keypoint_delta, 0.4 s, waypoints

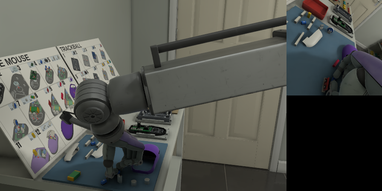R -57 364 550, -5 99 -9, 52 10 85, 0, tips 17 36 104, 19 58 104, 6 36 86, -8 31 77, -18 32 69. Base. Camera 371, 0 29 96, 100 -1 0

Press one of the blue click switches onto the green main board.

R500496500500500501500500501t501505498i501496498m500497494r500498494l502498493 B500500500
